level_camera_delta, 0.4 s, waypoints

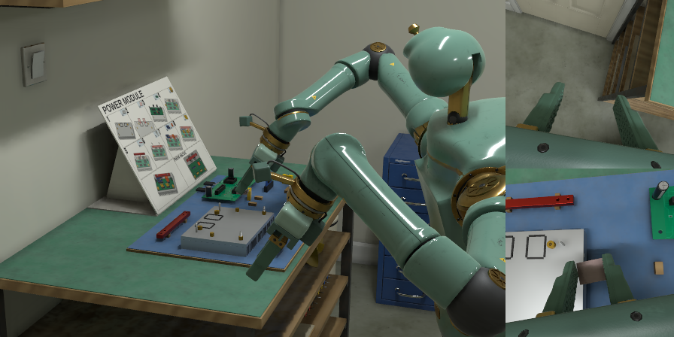R -21 612 1909, -55 83 6, 12 0 99, 31. L 16 518 1222, -53 84 13, 25 0 97, 60. Camera 702, 0 29 96, 100 -1 0

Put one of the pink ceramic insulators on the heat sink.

R464495447499437501490 L500500500501500500500
